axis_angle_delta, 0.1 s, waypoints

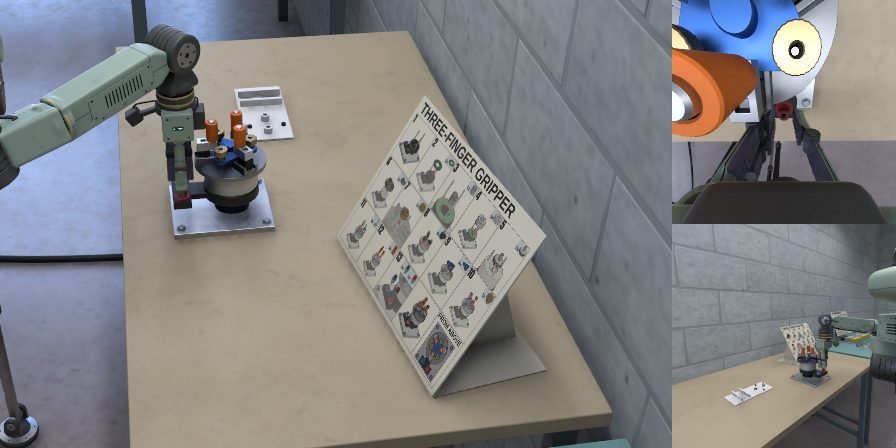R 604 -56 97, 0 0 -100, 25 -97 0, 23. Base. Camera 983 -1629 1139, -5 81 -58, 100 8 3

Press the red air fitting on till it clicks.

position: 0.0 0.0 0.3; rotation: -0.85 -0.28 0.44 0.1; gripper: 2.4
base: 0.0 -0.1 0.0
